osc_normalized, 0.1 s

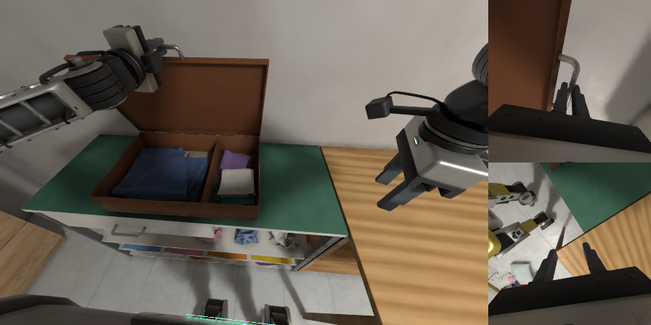R 300 -235 315, 0 0 -100, 93 -36 0, 49. L 580 256 459, 100 -7 4, -4 1 100, 10. Base. Head 5 48. Camera 119 6 567, 67 6 -74, 9 -100 0

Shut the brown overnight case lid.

[0.000, 0.000, 0.000, 0.000, 0.000, 0.000, 0.11, -0.094, -0.002, -0.040, 0.000, -0.043, -0.007, 0.87, 0.000, 0.000, 0.000, 0.000, 0.000]
